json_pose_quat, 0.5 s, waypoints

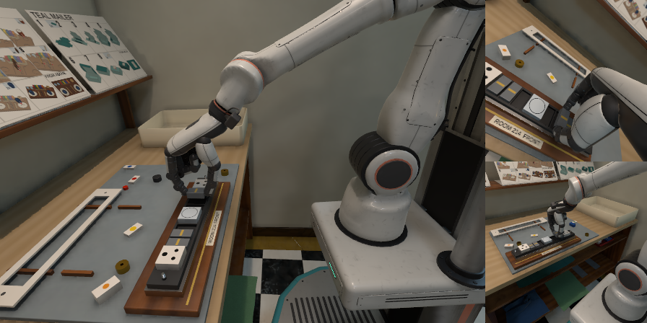R 499 -20 92, 1 0 -100, 99 -11 1, 22, tips 21 36 176, 21 95 178, 9 64 89, -15 61 80, -31 59 72. Base. Camera 371 519 429, 1 -90 -45, -100 2 -6
{"arm": {"position": [0.499, -0.020, 0.092], "rotation": [0.004, 0.744, 0.668, 0.004], "gripper": 0.022, "thumb": [0.021, 0.036, 0.176], "index": [0.021, 0.095, 0.178], "middle": [0.009, 0.064, 0.089], "ring": [-0.015, 0.061, 0.080], "little": [-0.031, 0.059, 0.072]}, "base": [0.000, 0.000, 0.000]}

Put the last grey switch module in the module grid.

{"arm": {"position": [0.498, -0.020, 0.086], "rotation": [0.000, 0.743, 0.670, 0.001], "gripper": 0.007, "thumb": [0.023, 0.054, 0.172], "index": [0.024, 0.078, 0.173], "ring": [-0.015, 0.062, 0.079], "little": [-0.030, 0.059, 0.072]}}
